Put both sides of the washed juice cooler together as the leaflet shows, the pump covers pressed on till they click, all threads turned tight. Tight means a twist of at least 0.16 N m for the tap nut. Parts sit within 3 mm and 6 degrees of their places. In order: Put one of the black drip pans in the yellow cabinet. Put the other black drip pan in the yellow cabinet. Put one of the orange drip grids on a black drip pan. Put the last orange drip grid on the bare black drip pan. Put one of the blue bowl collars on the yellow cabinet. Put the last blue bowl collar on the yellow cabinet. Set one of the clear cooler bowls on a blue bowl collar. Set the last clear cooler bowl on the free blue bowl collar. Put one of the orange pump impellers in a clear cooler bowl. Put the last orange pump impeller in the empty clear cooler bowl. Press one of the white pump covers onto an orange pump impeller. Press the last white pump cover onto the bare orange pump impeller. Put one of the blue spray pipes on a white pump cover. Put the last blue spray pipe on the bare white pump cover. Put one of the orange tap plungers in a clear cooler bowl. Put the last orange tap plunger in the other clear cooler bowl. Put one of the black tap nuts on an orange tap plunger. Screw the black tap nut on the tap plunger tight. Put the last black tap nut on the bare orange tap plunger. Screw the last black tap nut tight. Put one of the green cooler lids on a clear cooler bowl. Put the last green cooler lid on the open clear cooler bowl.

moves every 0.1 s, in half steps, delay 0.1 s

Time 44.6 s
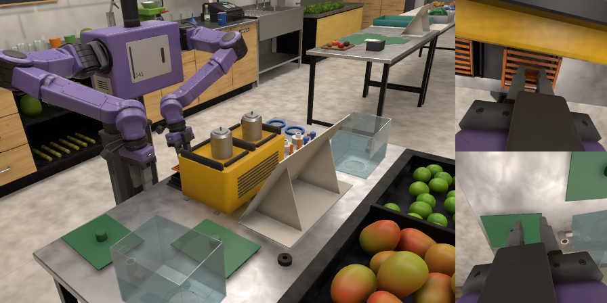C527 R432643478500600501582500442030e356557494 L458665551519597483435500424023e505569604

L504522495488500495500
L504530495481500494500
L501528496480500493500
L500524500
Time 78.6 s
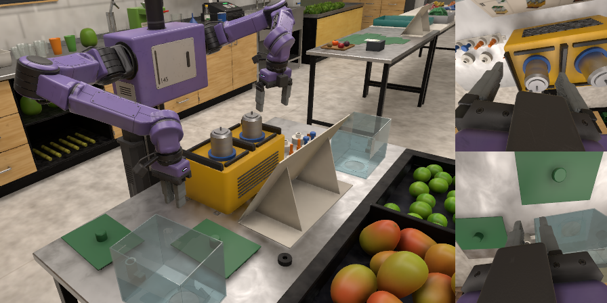C527 R458643455500600501581500442030e382557471 L540610545494599511408499460094e550546622

L643522576493572496500e521554586
L643522576493572496500e515554584
L642522577494572498500e510554577
L640522576493572499500
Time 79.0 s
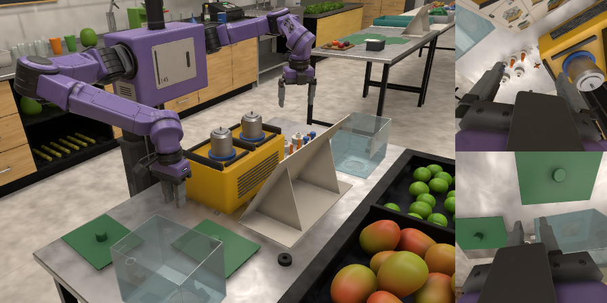C527 R458643455500600501581500442030e382557471 L562613556499600508400499498094e553554635

L640524576493572499500
L639526575492572501500
L639530575492572501500
L634536574492566501500e499540528
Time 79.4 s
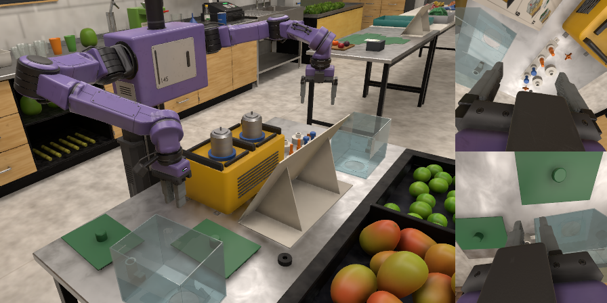C527 R458643455500600501581500442030e382557471 L584616567500600503407499536094e554561643

L633544572494558500500e500542516
L620552566494546500500
L604558558497532500500
L577560543498520499500
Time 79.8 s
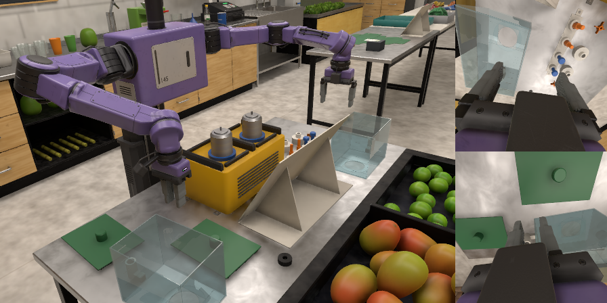C527 R458643455500600500581500442030e382556471 L603624577499600500420499560094e554567644

L550554527
L527542515
hold
hold
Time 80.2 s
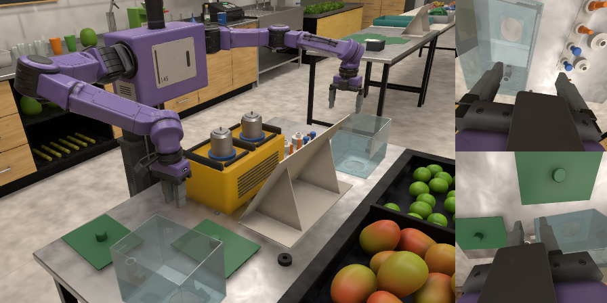C527 R458643455500600501581500442030e382556471 L610631580500600500423500564094e554569643

hold
L500502500500500500500
hold
L500500500500500500460
L500508500500500500460
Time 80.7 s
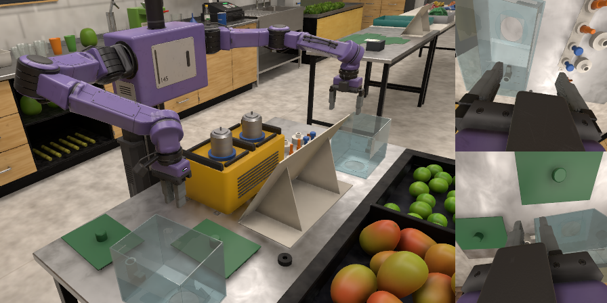C527 R458643455500600501581500442030e382556471 L610631581500600500423500564093e554570643

L500522500500502500460
L500546500500502500477
L500566500
L502582501e500536487
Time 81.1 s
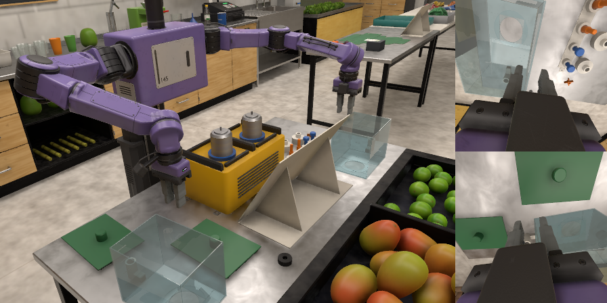C527 R458643455500600501581500442030e382556471 L610635580500600500423500564030e554571642

L500588500
L500586500
L500576500
L500562500
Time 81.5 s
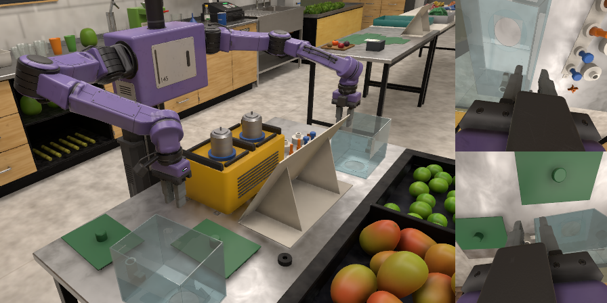C527 R458643455500600501581500442030e382556471 L610649580500600500424500564030e554577640

L499546502
L500530500
hold
hold
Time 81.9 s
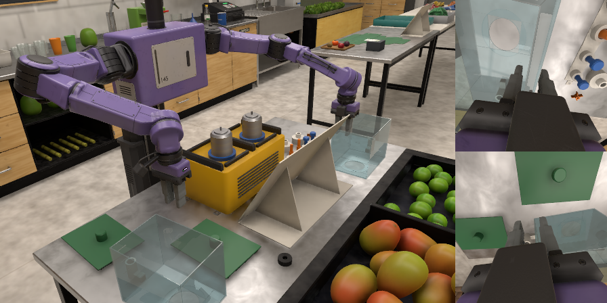C527 R458643455500600501581500442030e382556471 L610656580500600500424500564030e553579638

hold
hold
L500500500500500500470
hold
hold
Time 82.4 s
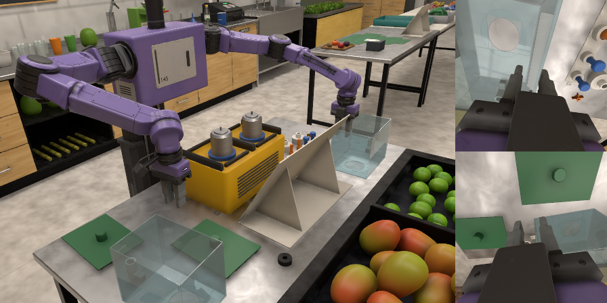C527 R458643455500600501581500442030e382556471 L610656580500600500423500564016e553579638

hold
L500496500
L500482500
L494460500
L479432503500496500500
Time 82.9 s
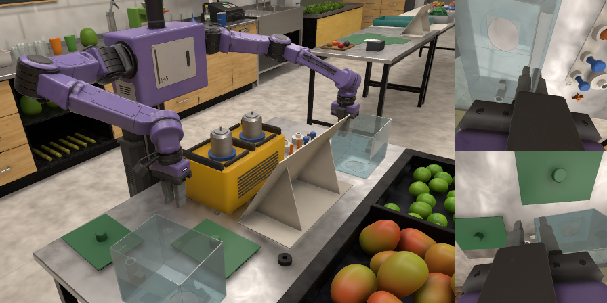C527 R458643455500600501581500442030e382556471 L610656581499600501424499564007e553578638

L461408506497492497500e496464563
L438388510497484497500e493460576
L423382513497476497500
L414382513498468499500
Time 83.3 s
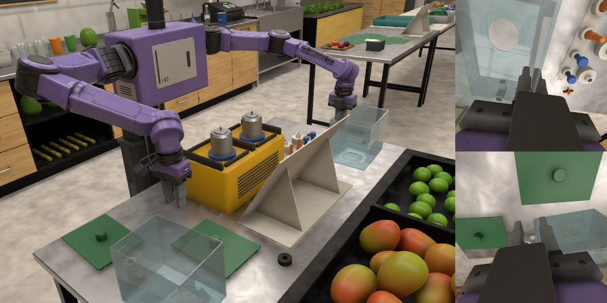C527 R458643455500600501581500442030e382556471 L604643582499600501420499560007e553572648

L409388511498460499500
L407394507498456499500
L404400501498454499500
L402406492498452499500
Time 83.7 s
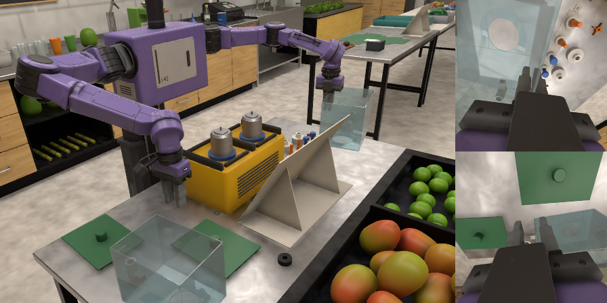C527 R458643455500600501581500442030e382556471 L590626584499600501409499541007e550566658

L399410482498452499500
L397416472498452499500e494476510
L398418465497452497500
L399422458497452497500
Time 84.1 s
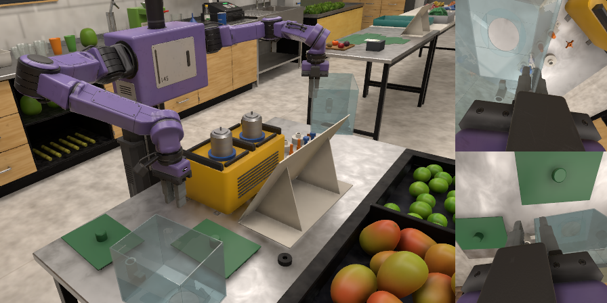C527 R458643455500600501581500442030e382557471 L575613581499600501401499515007e549561661

L397422454497452497500
L398426449500452497500
L397428448500454497500
L397430445500454497500
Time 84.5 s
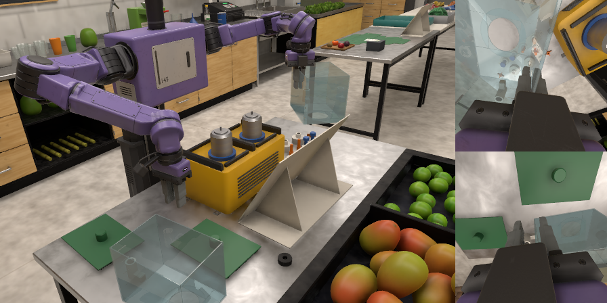C527 R458643455500600501581500442030e382557471 L559602575499600500401499488007e550555657

L394434445500452497500e503446450
L394438445500452497500
L392442444500452497500
L391446443500452497500
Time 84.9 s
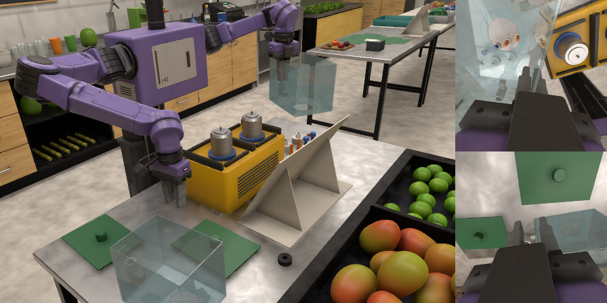C527 R458643455500600501581500442030e382557471 L543592567499600500407499462007e550546648

L387452442500452497500e485432429
L384456442500452497500
L379462441500454497500
L378468440500460497500e467432413
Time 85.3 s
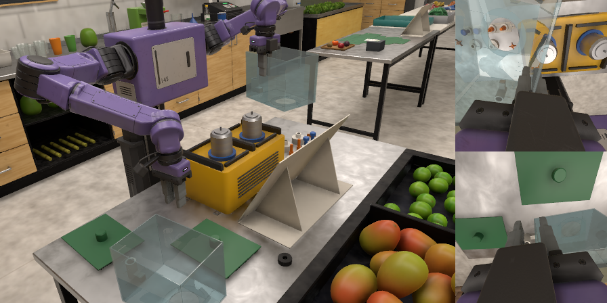C527 R458643455500600501581500442030e382557471 L526585558499600500421499439007e547535637

L378478440501468498500
L390496447501476498500
L406512456500484500500
L435526471
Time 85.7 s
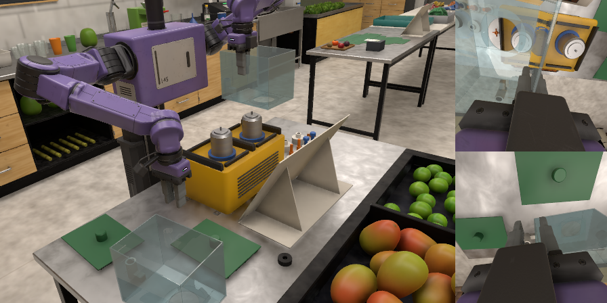C527 R458643455500600501581500442030e382557471 L507583549500600500433500426007e541527625

L460530482e494500461
hold
L491512498
L497502500
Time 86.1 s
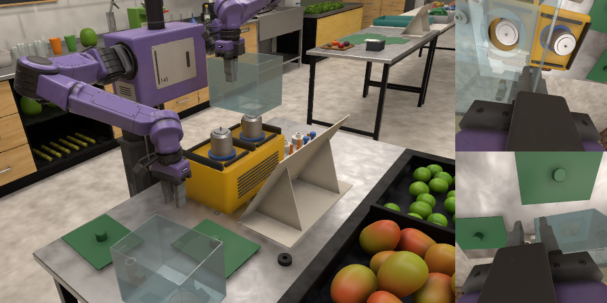C527 R458643455500600501581500442030e382557471 L501587546499600499435498424007e541527621

L499500502504500498500
hold
hold
L500510503504500495500
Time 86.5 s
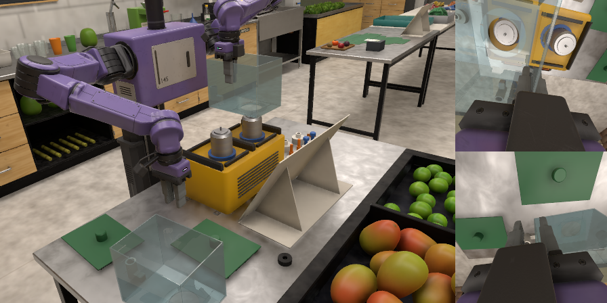C527 R458643455500600501581500442030e382557471 L501587546499600499435499424007e541527620

L499522504
L498534506504500495500
L497536503
L499538502
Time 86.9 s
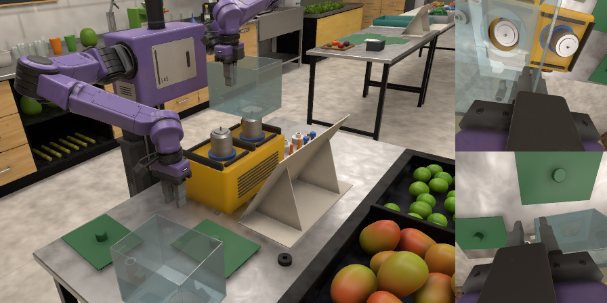C527 R458643455500600501581500442030e382557471 L500591546501600500435500424007e541528619

L500540503e509520489
L500552503
L500564503
L499570502
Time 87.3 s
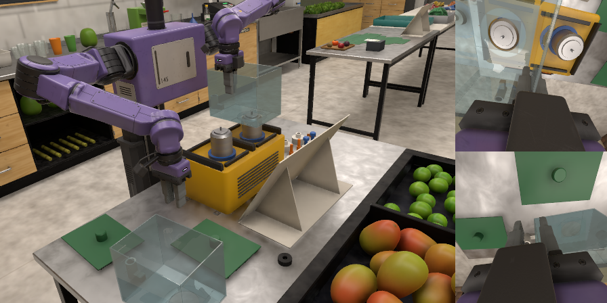C527 R458643455500600501581500442030e382557471 L501599546501600500435501424007e543532617

L499568502e513528482
L500556503
L500542503
L500530503
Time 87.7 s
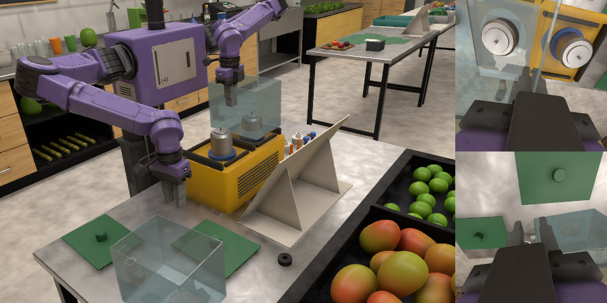C527 R458643455500600501581500442030e382557471 L501609546501600500435500424007e545536615

L497524503
L499514502
hold
hold
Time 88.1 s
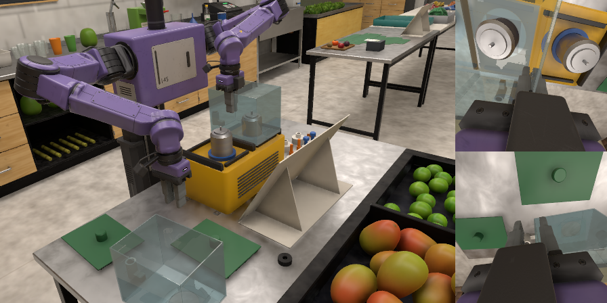C527 R458643455500600501581500442030e382557471 L500613546501600500435501424007e545538614

hold
L500502503500500500540
L500502503500500500540
L499502502500500500540
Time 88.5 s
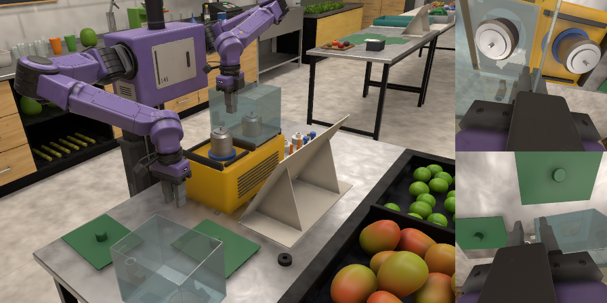C527 R458643455500600501581500442030e382557471 L500614546500600500435501424025e545538614

L500502500501500498514
hold
L500500500
R498498499 L499496502
